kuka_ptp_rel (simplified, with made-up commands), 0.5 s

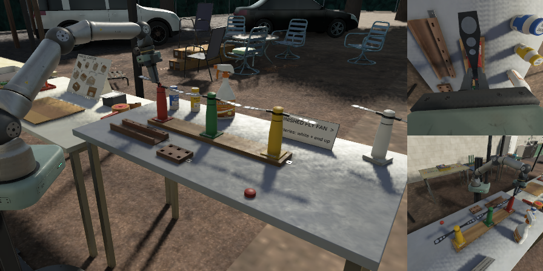R joints -72 48 -40 53 17 81 80, 467 508 208, 21 -10 -97, 61 79 6, 11. Torso joints 500. Base. Camera 684 -920 566, 1 91 -41, 100 -1 0

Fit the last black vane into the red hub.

PTP_REL {A1 -0.70, A2 4.76, A3 -1.29, A4 -5.47, A5 -3.38, A6 4.45, A7 1.93}
GRIP(6.4)
